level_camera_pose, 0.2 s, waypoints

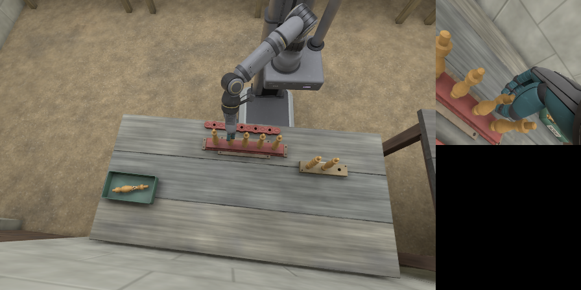R 14 856 361, -2 100 3, -11 3 -99, 18, tips 12 24 104, 18 54 105, 3 54 105. Base. Camera 1020, -5 94 34, 100 5 0
R503714340498600503489503401018t500500500i500500500m500500500 B500500500

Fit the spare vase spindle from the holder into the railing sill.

R504713340498600503489503401019i500502500m500501500
